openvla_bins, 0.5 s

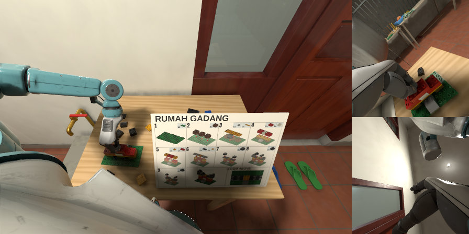R 355 43 166, 24 -94 26, -68 -35 -64, 96, tips 15 -12 123, 21 106 124, 4 106 125. L -234 112 541, 0 62 78, 7 -78 62, 0, tips 13 -42 123, 21 -50 125, 4 -50 125. Base. Head 29 52. Camera 586, 0 -62 -78

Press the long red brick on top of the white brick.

128 128 128 128 128 128 255 128 128 128 128 128 128 128 128 128 128 134 135 128 128 128 0 128 128 128 129 127 128 129 128 128 128 128 128 128 128
